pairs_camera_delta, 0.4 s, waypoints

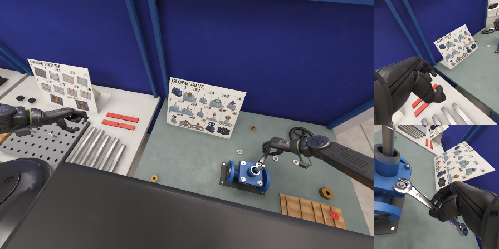R 398 136 684, -10 56 82, -77 -57 30, 13, tips 13 26 104, 21 52 106, 4 51 105, -8 36 47, -18 35 42. L -415 4 552, 39 54 75, -52 80 -31, 15, tips 14 -20 90, 14 -59 92, 6 -36 62, -8 -34 55, -18 -33 50. Base. Head 13 59. Camera 796, 0 -51 -86

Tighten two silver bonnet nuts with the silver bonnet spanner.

R: position x=+3 y=+3 z=-2 rotation rx=-0.1 ry=+1.3 rz=+2.2 grip=-13 thumb thumb_x=+4 thumb_y=+19 thumb_z=-7 index index_x=-2 index_y=-12 index_z=-5 middle middle_x=+0 middle_y=-11 middle_z=-6 ring ring_x=+0 ring_y=+0 ring_z=+0 little little_x=+1 little_y=-1 little_z=+1 | L: position x=+0 y=+0 z=+0 grip=+1 thumb thumb_x=+0 thumb_y=+1 thumb_z=+1 index index_x=-1 index_y=-1 index_z=+0 middle middle_x=+0 middle_y=+0 middle_z=+0 ring ring_x=+0 ring_y=+0 ring_z=+0 little little_x=+0 little_y=+0 little_z=-1 | base forward=+0 left=+0 turn_left=+0.0
